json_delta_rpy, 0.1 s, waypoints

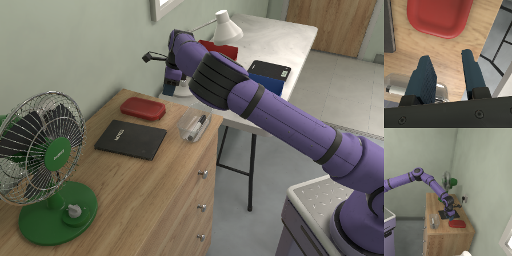R 565 -753 1060, 25 -10 -96, -34 -94 1, 34. Camera 839 245 1756, -26 -71 -65, -94 34 0

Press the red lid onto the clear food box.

{"arm": {"position": {"x": 16.6, "y": -28.9, "z": -1.0}, "rotation": {"roll": -0.8, "pitch": -2.6, "yaw": -16.6}}}
